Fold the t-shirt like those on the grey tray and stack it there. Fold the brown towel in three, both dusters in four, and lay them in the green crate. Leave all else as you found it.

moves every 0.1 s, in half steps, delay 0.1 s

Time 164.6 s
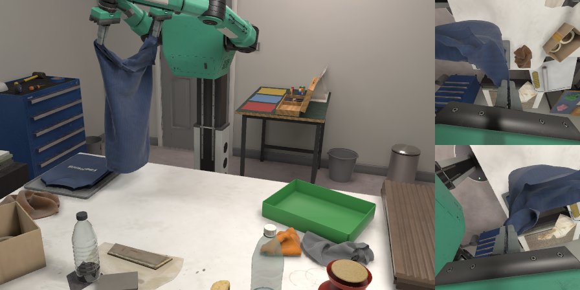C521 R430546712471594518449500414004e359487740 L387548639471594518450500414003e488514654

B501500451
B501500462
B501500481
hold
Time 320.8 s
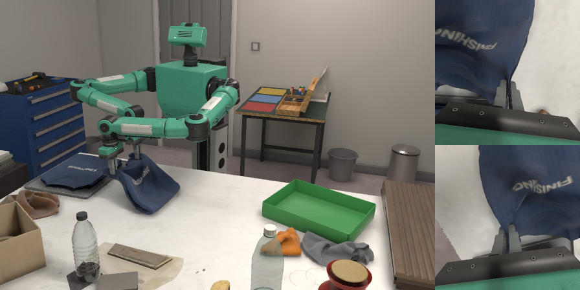C521 R411683692502600499459499409007e334614744 L392684649502600499459500409007e484627641

R516446494506500508500 L516448496503500511500
R514448496505500510500 L514446496503500509500
R514446496505500510500 L513444498503500509500
R512444495504500507500 L513444498504500507500
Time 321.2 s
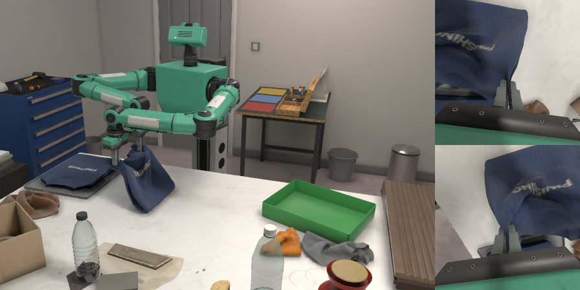C521 R414671691495600503459500409007e339606738 L395672648494600502460499409007e491623639

R511446497502500507500 L513444498502500507500
R509444498504500507500 L511444499502500507500
R507444498504500507500 L508444500504500507500
R506444500502498507500 L506444500504500507500
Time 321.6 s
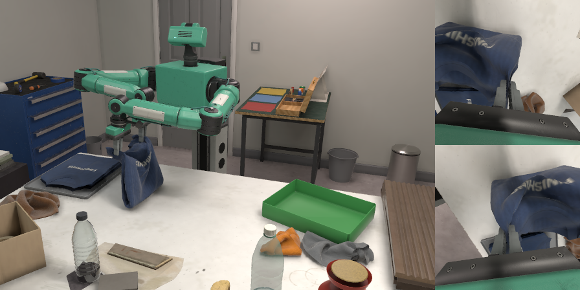C521 R416659690489599506459501409007e343599735 L397660647488599504460499408007e496619637

R504446501502500507500 L504444501502502507500
R499446502504500507500 L501446504502502507500
R494446505504500507500e510462501 L496446505502500507500
R492446506502500507500e510446509 L492446506503500505500
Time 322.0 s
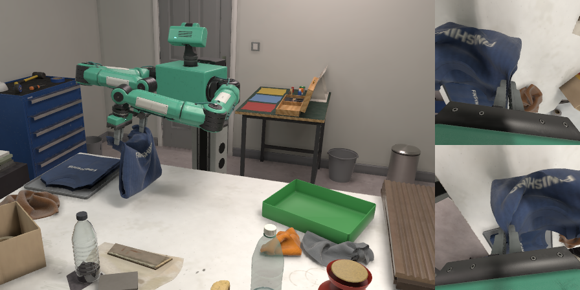C521 R416648690483598508459501409007e346590734 L398649647483598506459499409007e498615637

R489452507503500505500e510436516 L489450509503500505500
R487454509503500505500e508448515 L486454511503500505500
R487460509503500505500e506456516 L487460509503500505500
R489468507e507456517 L489468509501500504500
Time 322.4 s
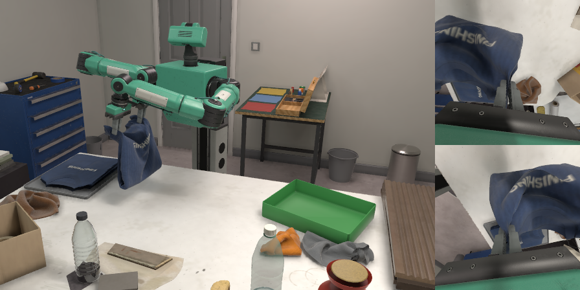C521 R414637691479597510459501409007e349578738 L395638648479597509459499409007e495611637

R492474506501500502500e504468514 L491476508501500504500
R492480506 L494480505
L497488503
R499496502
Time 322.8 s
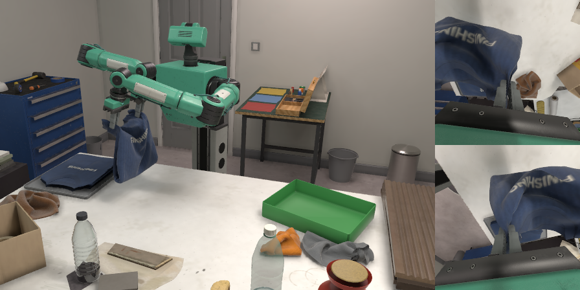C521 R412633692477597511459501409007e349573740 L393633649477597509459499409007e494609638

hold
hold
hold
hold
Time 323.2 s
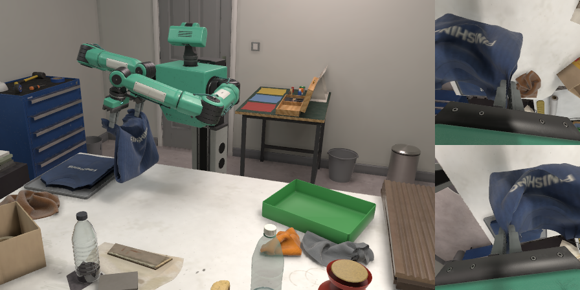C521 R412633691477597511459501409007e349573740 L393633649477597509459499409007e494609638

hold
R501498504
hold
hold
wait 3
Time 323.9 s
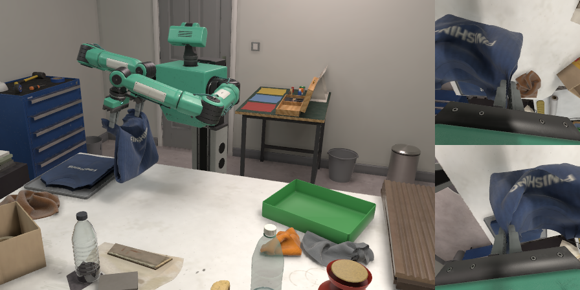C521 R412633692477597511459501409007e349573740 L393633649477597509459499409007e494609638

hold
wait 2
B499497501
B496489503
B492477505
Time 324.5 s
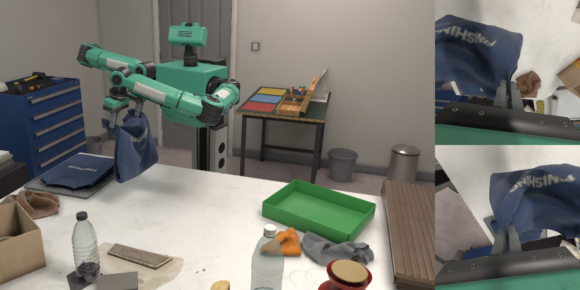C521 R412633692477597511460501408007e348573741 L393634650477597510460499408007e493609640

B489466507
R492496512498500499500 B486457509
B483450511
B481444513
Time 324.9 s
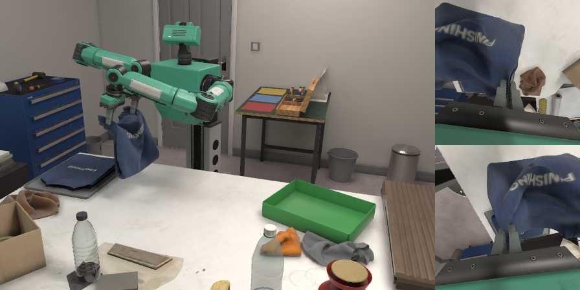C521 R402633707477597510462501407007e337573754 L384633664476597509462499407007e485609655

B480441514
B480440514
B481441514
B481443513
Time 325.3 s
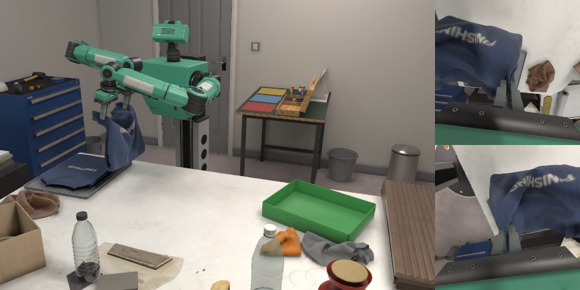C521 R388633726476597509466501406007e322573769 L373633682476597508466499406007e474609678

B482448512
B485456510
B488465508
B492474506
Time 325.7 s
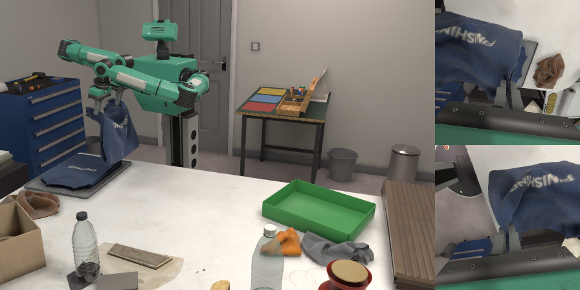C521 R377632741476597508469500405007e309573781 L362633696476597507469499405007e465609695

B495485504
hold
hold
hold
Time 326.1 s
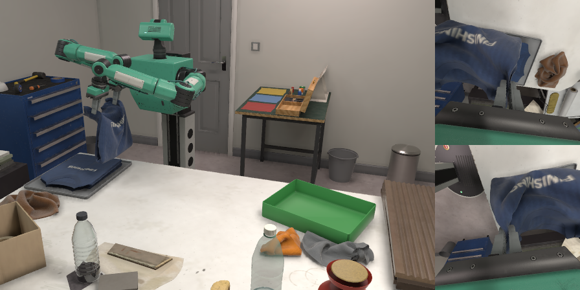C521 R375633742476597508470501405007e307573783 L361633698476597507470499405007e463609698

hold
hold
hold
hold
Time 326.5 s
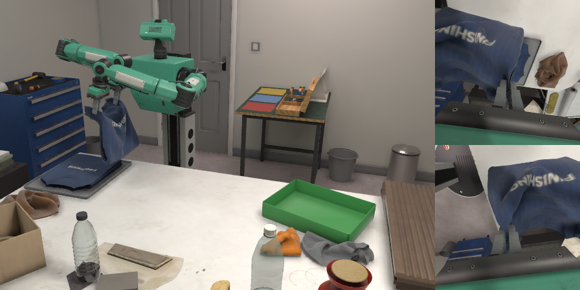C521 R375633742476597508470501405007e307573783 L361633698476597507470499405007e463609698

R502498501
hold
hold
hold
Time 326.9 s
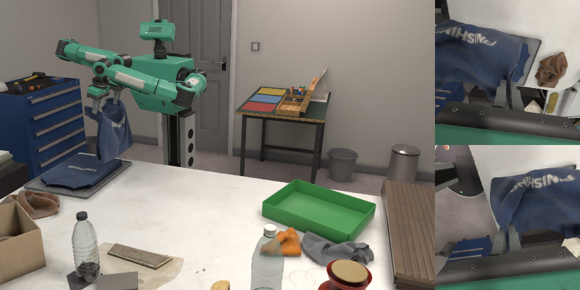C521 R375633742476597508470501405007e307573783 L361633698476597507470499405007e463609698

hold
hold
hold
hold
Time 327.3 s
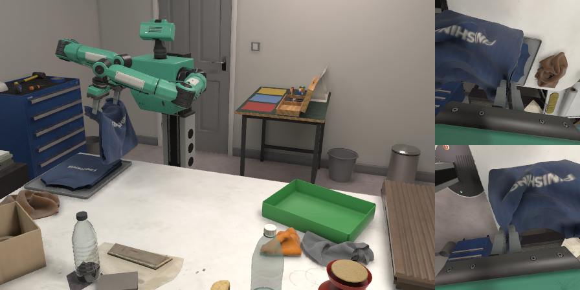C521 R375633742476597508470501405007e307573783 L361633698476597507470499405007e463609698

hold
hold
hold
hold
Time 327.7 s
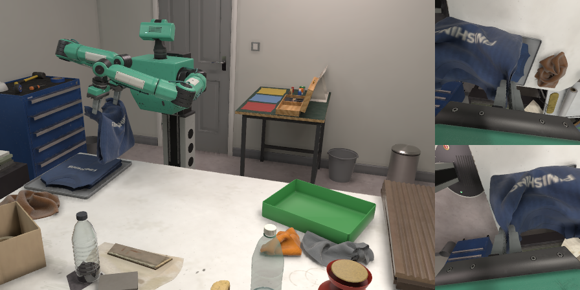C521 R375633742476597508470501405007e307573783 L361633698476597507470499405007e463609698

hold
hold
hold
R498498508500496500500 L501498502500496500500
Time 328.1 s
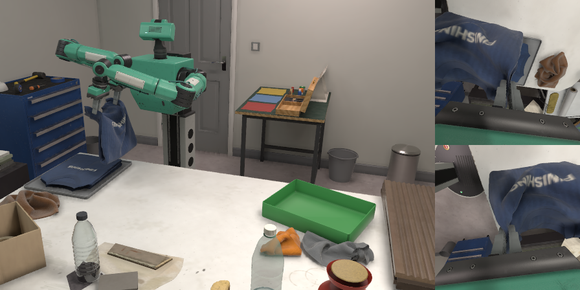C521 R375633742476597508470501404007e307573783 L361633698476597507470499405007e463609698

R494498513500492500500 L501498504502494501500
R489498516500490500500 L502498507502490501500
R483498516500488500500 L503498509500488500500
R478498516500484500500 L505498512500486500500
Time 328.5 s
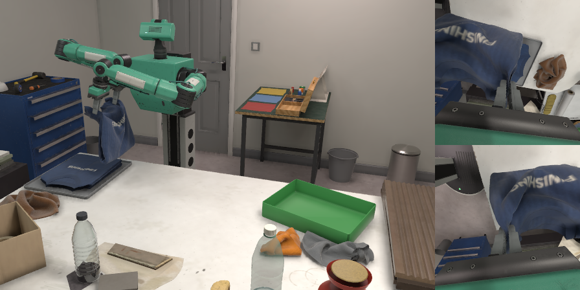C521 R373633745475597506477501403007e304573785 L362634699475597506477500403007e464609698

R477498520500482500500 L504498514500482500500
R475498522500480500500 L506498516500480500500
R470498522500478500500 L507498519500478500500
R468498522500478500500 L506498521500476500500
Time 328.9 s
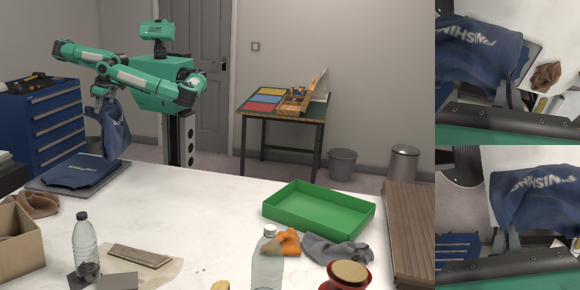C521 R367633749475597502493501400007e298574790 L363634701474597502492500400007e466609698

R468498522500476500500 L506498523500476500500
R468500524501476498500 L508498523500476500500
R466500521500476500500 L510498524500476500500
R467498519500474500500 L510498524500474500500
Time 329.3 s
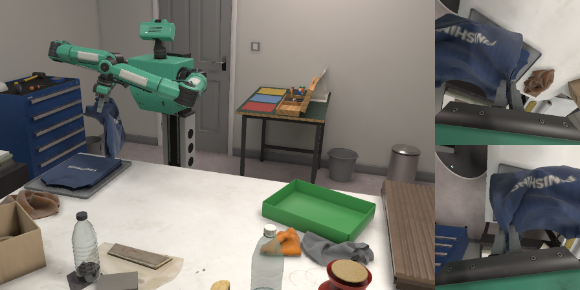C521 R359633753475597497511500401007e291577797 L365634706474597497511500401007e467608698

R467498519500474500500e468510536 L509498526500474500500
R468498517500476500500e468510538 L507498527500476500500
R468498517500476500500e471514535 L507498527500476500500
R468498516500476500500e471516535 L507498527500476500500
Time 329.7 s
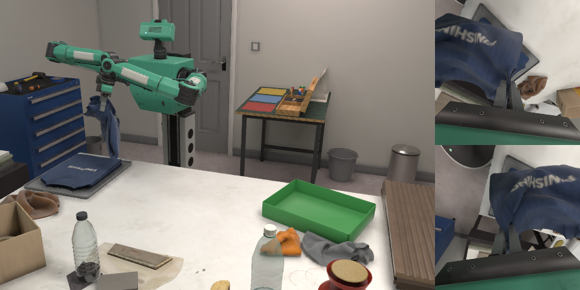C521 R351633757476597492532500405007e284579806 L366634712475597492532500405007e467607698

R469500514500474500500e470516537 L508498530500474500500
R471500514500474500500 L507498531501474498500
R471498514500476500500 L507498531501476498500
R471498514500476500500 L505498531500476500500
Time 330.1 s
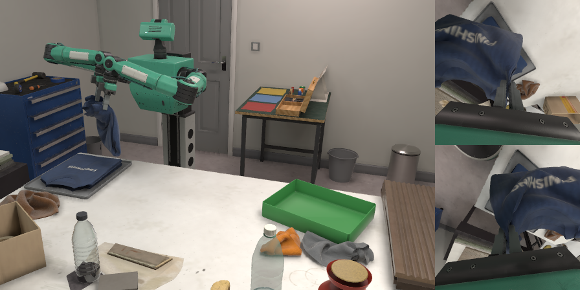C521 R344633759478597487550500413007e277583814 L367634718478597487550500413007e465605698

R472498510500476500500 L505498533500476500500
R470498510500474500500 L505498533500474500500
R472498510500474500500 L505498533500474500500
R474498509500476500500 L504498535500476500500
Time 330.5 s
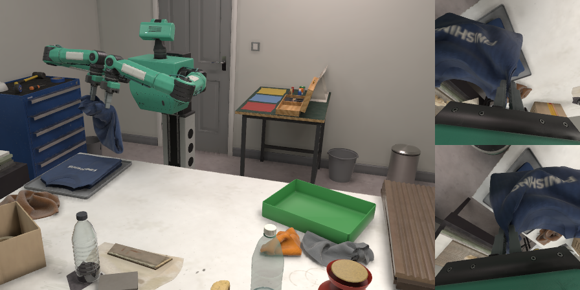C521 R338633761481597484564500423007e272587823 L368634724480597484564500423007e462603699

R475498507500476500500 L504498537500476500500
R475498505500476500500 L504498537500476500500
R475498505500474500500 L504498537500476500500e479472508
R475498505500474500500 L501498538500474500500e480456511
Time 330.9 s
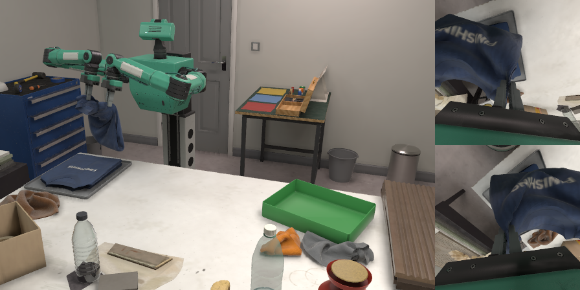C521 R332633762485597480578500437007e269591831 L368634732483597480577500436007e457599700

R477498506500476500500 L501498538500474500500e478464510
R480498504498478499500 L501498538500476500500
R480498502498478499500 L502498536501478498500
R482498503500478500500 L500498535501478498500e476474510
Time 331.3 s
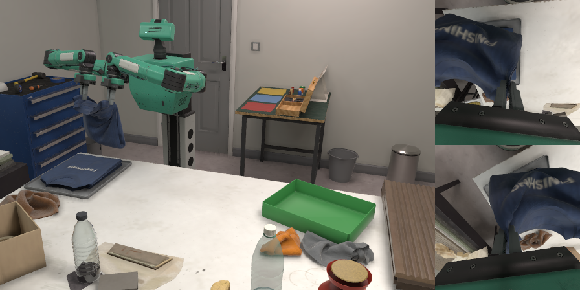C521 R326633763489597477588499452007e266594839 L368634740488597477588500452007e451593702

R485498502500478500500 L499498531500480500500e481458515
R489498503500480500500 L500498529500482500500e481468513
R491498503499484502500 L500498527502484501500e480484511
R491498502499486502500 L501498523502486501500e481492509
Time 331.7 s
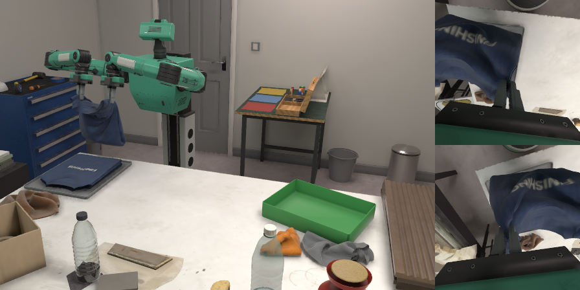C521 R323633763492597476594499466007e265597844 L367634747491597476594500465007e447585705

R494498500500488500500 L501498519500488500500e481496507
R496498499500492500500 L500498515500490500500
R498496501500494500500 L500498513500494500500
hold
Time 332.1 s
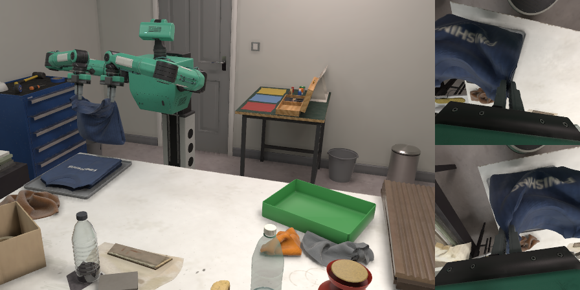C521 R321633763494597475596499473007e265598846 L366634750493597475596500472007e443584707

R504498501
hold
hold
L504498501499498502500
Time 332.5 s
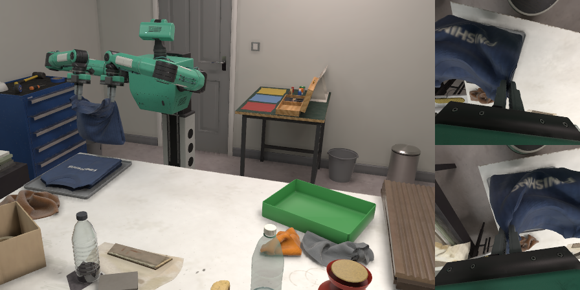C521 R321633763494597475596499473007e265598846 L366634750493597475596500472007e443584707

hold
R504496501 L504498501500500500500
R506496500
L502498501
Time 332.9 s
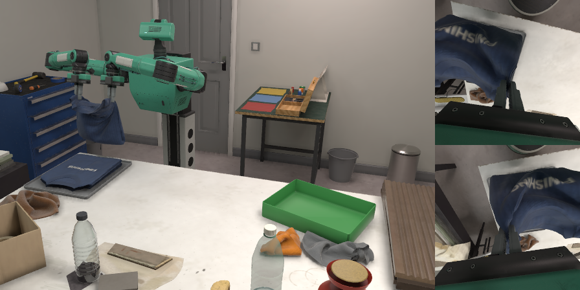C521 R321633763494597475596499473007e265597846 L366634750493597475596500473007e443584707

hold
hold
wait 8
R502502499 L502502499
R502508494 L502508494
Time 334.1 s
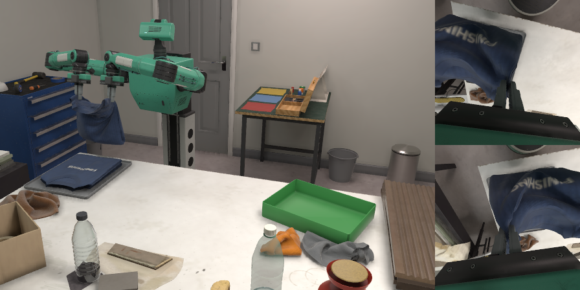C521 R321633763494597475596499473007e265598845 L366634750493597475596500473007e443584707

R499514489 L501516490
R498518487498500501500e499506496 L500520485498500501500
R499524483e500504492 L499524481
R498526480498500501500 L498526479498500501500
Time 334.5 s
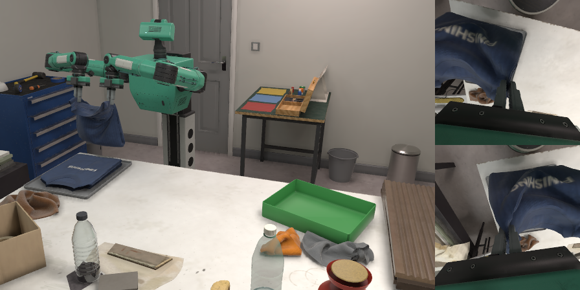C521 R320637760494596474596499473007e265599844 L366638747493596474596500472007e444587706

R497528476498500501500 L497528474498500501500
R495528474496500501500 L496528472498500501500
R496526472 L496526472498500501500
R495522469 L494524471
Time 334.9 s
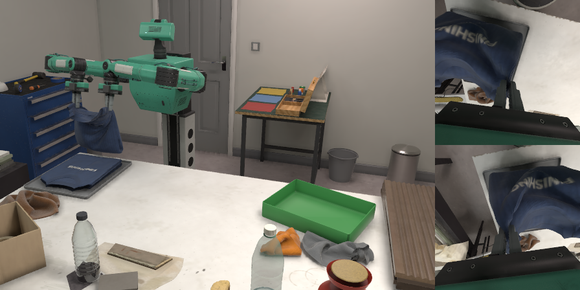C521 R319644754493596473596499473007e265602841 L364644741492596473596500472007e446591704

R493520467 L495522467498500501500
R493520467498498501500 L494520465
R494518465 L492518464
R493518467 L492518464498500499500
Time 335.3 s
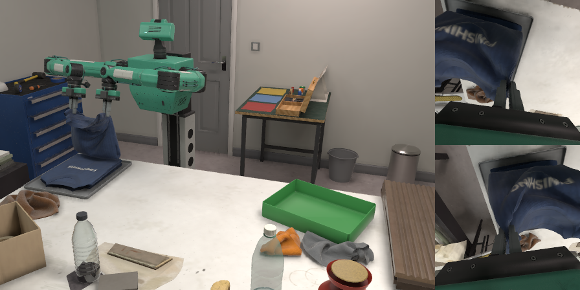C521 R317649745493596471596499474007e265604836 L362650733492596472596500472007e447595703

R494518465 L492520464
R492518464498502501500 L491520466
R493520467 L493520467
R495522469 L496522465
